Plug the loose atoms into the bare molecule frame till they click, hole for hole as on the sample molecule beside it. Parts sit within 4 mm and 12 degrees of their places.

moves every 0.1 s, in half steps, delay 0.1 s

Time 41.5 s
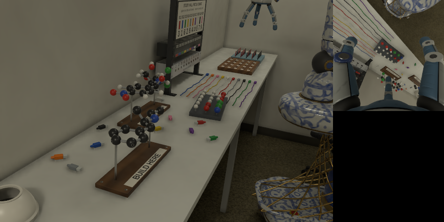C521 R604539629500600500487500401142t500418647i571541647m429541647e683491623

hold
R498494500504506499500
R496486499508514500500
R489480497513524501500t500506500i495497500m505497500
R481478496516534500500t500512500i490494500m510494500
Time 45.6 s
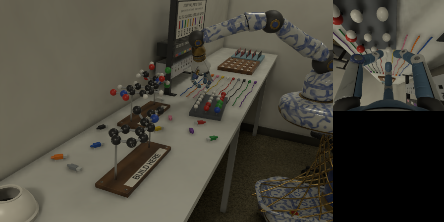C521 R553613635527590535436489576027t500478647i518510647m481511646e613533612

R501508504
hold
hold
R502500500
R502506501
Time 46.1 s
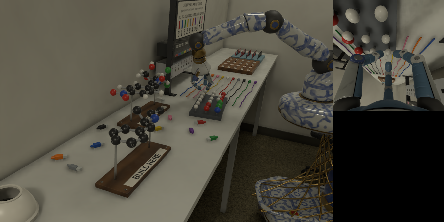C521 R553615636527590535436489576027t500478647i518510647m481511646e613533612

R505514505
R506520509
R506522509
R506520507
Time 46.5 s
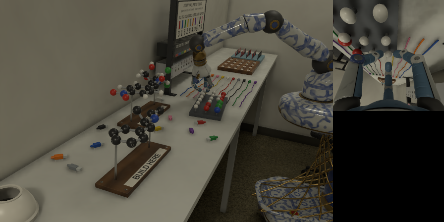C521 R554619637526590535436489576027t500478647i518510647m481511646e613534613

R506514507
R503508505
R502504501
hold
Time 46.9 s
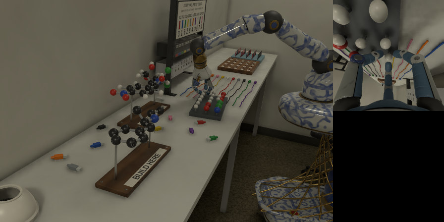C521 R555622638527590535436489576027t500478647i518510647m481511646e613534613

R500500500
Rt500503500i498499500m502499500
Rt500505500i496498500m504498500
Rt500505500i496498500
Rt500505500i496498500m504498500
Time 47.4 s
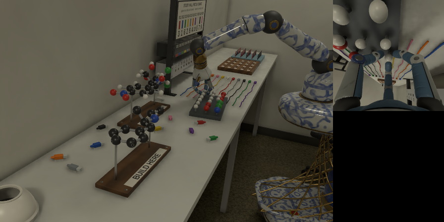C521 R555622638527590535436489576023t500481647i517510647m483510646e613534613

Rt500505500i496497500m504498500
Rt500505500i496497500m504498500
Rt500502498i497498498m503498498
Rt500507496i491495494m509495495
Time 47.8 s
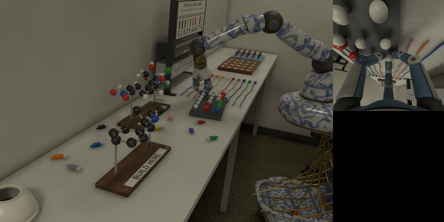C521 R555622638526590535436489576016t500485647i514508647m486508647e613534613

Rt500511494i485491491m515491491
Rt500513494i484491491m516491491
Rm515491491
hold
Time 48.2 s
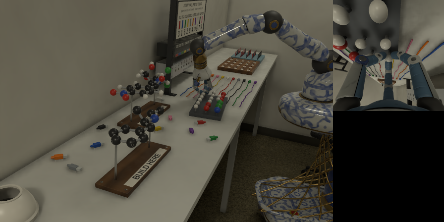C521 R555622638526590535436489576013t500486646i513507646m487508646e613534613

Ri485491491
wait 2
R500488500
R500478500498500500500
R502468501497502505500
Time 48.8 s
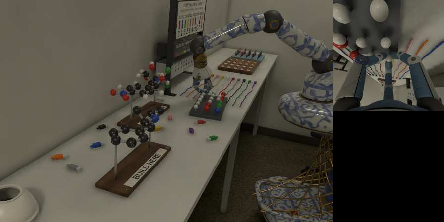C521 R555620638526590535436489576013t500486646i513507646m487508646e613533613

R506460507494506510500
R515452521488510517500
R525448535481514525500
R534448549477520532500
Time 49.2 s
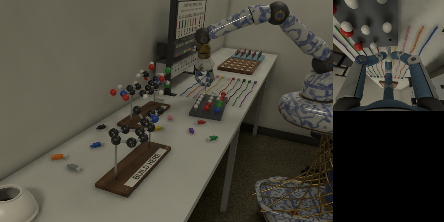C521 R557611641518594527441488580013t500486646i513507646m487508646e619524616

R543454558473524535500
R548462564473526533500
R550468564473526533500
R550474564473528531500
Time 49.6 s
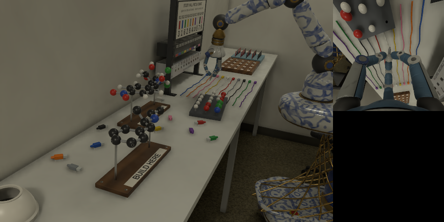C521 R566602653496600507460492591013t500486646i513507646m487508646e636507627

R553478565470530530500
R554482563470530530500
R556484563472530529500
R560488560472530527500
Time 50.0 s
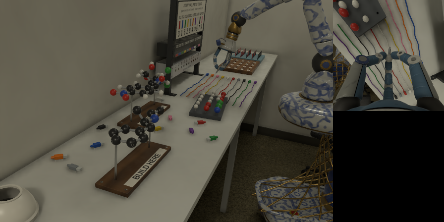C521 R577598666472595489482506598013t500486646i513507646m487508646e653498636

R559492558470530528500
R561492555470530528500
R563492555470528528500
R564492551470528528500
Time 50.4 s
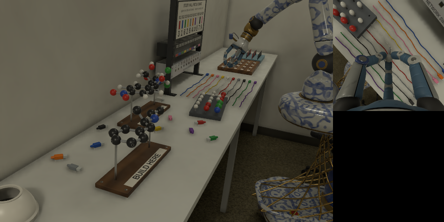C521 R590595678448583479501526597013t500486646i513507646m487508646e664496642

R565492546468528530500
R568488541469524532500
R569486537469522532500
R565482530471520532500
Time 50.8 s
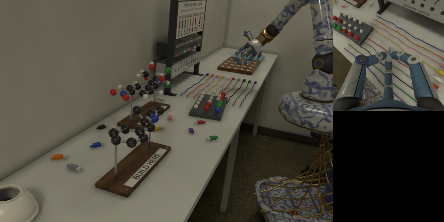C521 R604592688426562474511549586013t500486646i513507646m487508646e670496649

R560478517474516529500
R548476503481510523500
R532476494486506518500
R515486494
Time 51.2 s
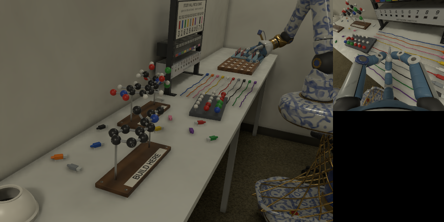C521 R615586691412541475508565575013t500486646i513507646m487508646e674498656

R505496497497500503500
hold
hold
hold
B500502500
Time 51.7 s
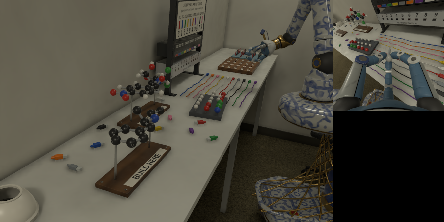C521 R617585690411538474507567574013t500486646i513507646m487508646e675498656

B501506499
B503510498
B504514498
B504518497
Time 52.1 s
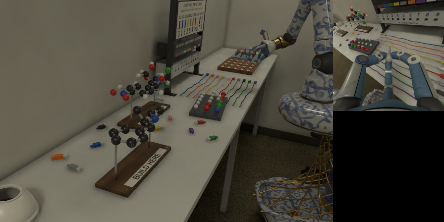C521 R616585688411538474507567574013t500486646i513507646m487508646e674498654

B505522497
B506526496
B507530495
B507534495
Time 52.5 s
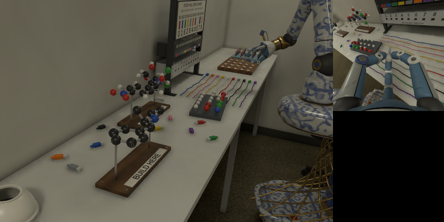C521 R613585680411538475508567573013t500486646i513507646m487508646e671498645

B508538495
B510541494
B511544493
B511547492
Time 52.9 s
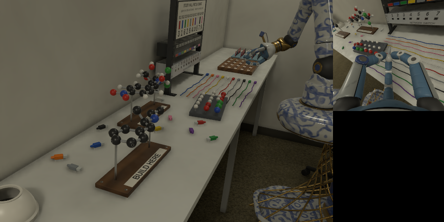C521 R609585666410538477509567573013t500486646i513507646m487508646e666498630

B511550492
B512552492
B513555492
B514558491
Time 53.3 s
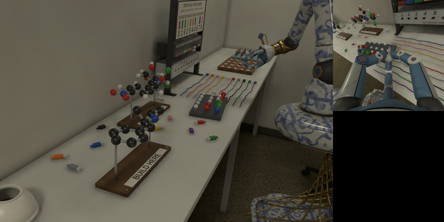C521 R602585647410538479511567573013t500486646i513507646m487508646e658498610

B514560491
B514561491
B515563490
B516565490
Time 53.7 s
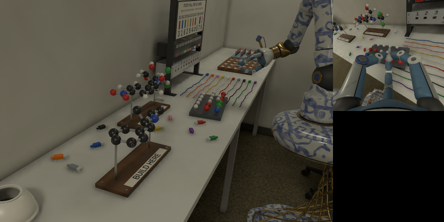C521 R593585624409538481513567573013t500486646i513507646m487508646e648498586

B516566490
B516568490
B516568489
B516568489
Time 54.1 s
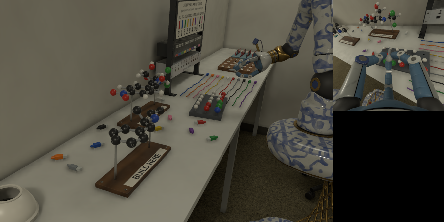C521 R582585599409538484515567572013t500486646i513507646m487508646e636498559

B516568490
B516569490
B516569489
B516568489
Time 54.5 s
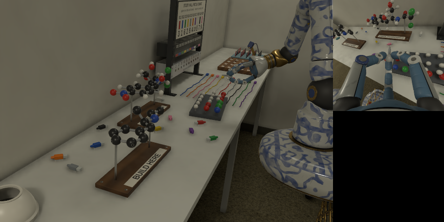C521 R570585574408538487518567572013t500486646i513507646m487508646e623498532

B516567490
B516566490
B515564490
B515563490
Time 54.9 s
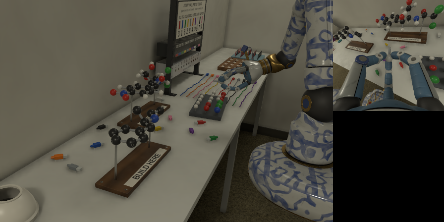C521 R558585549408538490520567571013t500486646i513507646m487508646e609498506

R500500500 B514562491
B514560491
B513557491
B513555491
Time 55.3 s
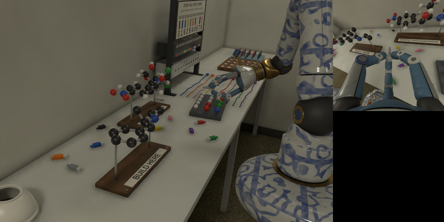C521 R546585527408538493522567571013t500486646i513507646m487508646e596498482

B512553492
Rt500512494m514490491 B512550493
B511547493
B510543493
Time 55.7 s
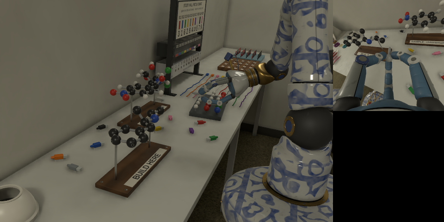C521 R535585509408538495524567570013t500486646i513507646m487507646e584498462

B509540494
B509537494
B508534495
B507530495
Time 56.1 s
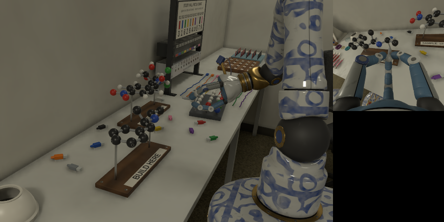C521 R526585494407538497525567569013t500486646i512507646m487507646e574498447

B506526496
B505522497
B504518497
B503514498
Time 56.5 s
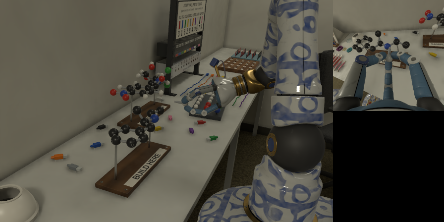C521 R520585485407538498526567569013t500486646i512507646m487507646e568498437

B502510499
B501506499
hold
hold
